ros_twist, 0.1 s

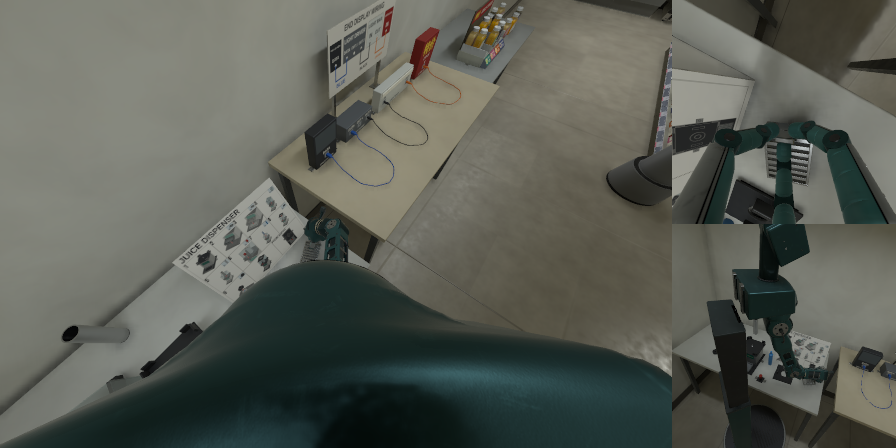R 503 29 39, 8 21 -97, -76 -62 -20, 14, tips 0 -16 152, 13 7 153, -13 8 153. Base. Camera 94 -10 930, 47 -7 -88, -15 -99 0

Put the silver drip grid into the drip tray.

twist: {linear: {x: -0.001, y: 0.000, z: -0.005}, angular: {x: 0.00, y: 0.00, z: 0.00}}
gripper: {position: 0.000}
thumb: {thumb_x: 0.000, thumb_y: 0.014, thumb_z: -0.004}
index: {index_x: 0.000, index_y: 0.000, index_z: 0.000}
middle: {middle_x: -0.019, middle_y: 0.011, middle_z: -0.002}
cmd_vel: {linear: {x: 0.000, y: 0.000}, angular: {z: 0.00}}
